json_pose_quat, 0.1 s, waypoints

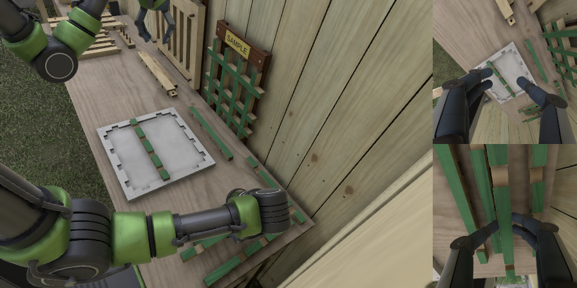R 496 -268 57, 0 0 -100, -3 -100 0, 16, tips 0 -16 144, 12 17 146, -12 17 146. L 531 300 343, 0 0 -100, 78 -62 0, 40, tips 0 29 145, 12 -28 147, -12 -28 147. Base. Camera 228 -459 721, 43 53 -73, 84 -53 11
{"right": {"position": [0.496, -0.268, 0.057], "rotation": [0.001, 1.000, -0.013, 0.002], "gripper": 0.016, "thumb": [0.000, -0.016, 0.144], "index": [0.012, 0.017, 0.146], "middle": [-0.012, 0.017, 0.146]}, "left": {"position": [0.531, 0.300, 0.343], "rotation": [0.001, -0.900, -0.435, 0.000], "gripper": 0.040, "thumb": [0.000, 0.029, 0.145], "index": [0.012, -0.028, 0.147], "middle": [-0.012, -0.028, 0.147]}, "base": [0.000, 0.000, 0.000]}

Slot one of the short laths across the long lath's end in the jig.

{"right": {"position": [0.495, -0.208, 0.076], "rotation": [-0.001, 1.000, -0.005, -0.001], "gripper": 0.002, "thumb": [0.000, 0.001, 0.137], "index": [0.012, 0.001, 0.140], "middle": [-0.012, 0.001, 0.140]}, "left": {"position": [0.531, 0.301, 0.343], "rotation": [0.002, -0.901, -0.435, 0.000], "thumb": [0.000, 0.030, 0.145], "index": [0.012, -0.029, 0.146], "middle": [-0.012, -0.029, 0.146]}}
